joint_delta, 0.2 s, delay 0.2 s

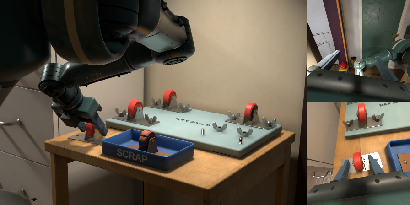R joints 75 8 -107 88 -148 82 110, 529 -14 31, 66 -18 -73, -26 -97 0, 55. L joints 64 9 -30 97 -71 70 -45, 400 -85 470, -26 -96 -7, -93 27 -26, 110. Torso joints 451. Base. Camera -588 -463 398, 94 24 -24, 25 -97 1

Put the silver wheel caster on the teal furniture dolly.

R497499499488498491496450
